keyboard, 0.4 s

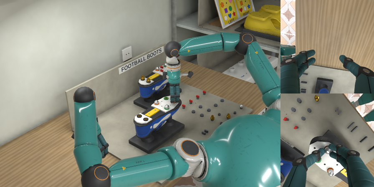R 103 906 1502, 1 100 0, 4 0 -100, 9, tips 0 -14 145, 12 11 146, -12 13 146. L -219 900 1138, 1 100 1, -82 0 58, 62, tips 0 40 145, 12 -39 146, -12 -39 147. Base. Camera 1076, -3 50 86, 100 5 0

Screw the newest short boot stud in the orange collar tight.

R> d3 s1 e46 x9 index 0 2 0 middle 0 2 0
